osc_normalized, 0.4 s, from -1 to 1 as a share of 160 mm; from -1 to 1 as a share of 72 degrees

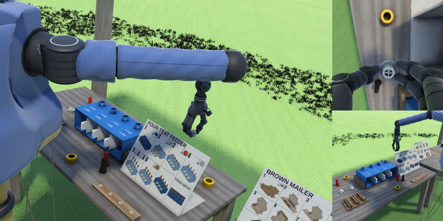R 741 -586 233, 1 0 -100, -83 56 0, 30, tips 0 -28 176, 15 26 178, -15 24 177. Base. Camera -868 -838 1093, 88 23 -43, 31 -94 14

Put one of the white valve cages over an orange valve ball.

[0.046, 0.544, 0.150, 0.000, 0.000, 0.000, 0.79, 0.000, 0.000, 0.000, 0.000, 0.000, 0.000, 0.000, 0.000, 0.000, 0.000, 0.000, 0.000]
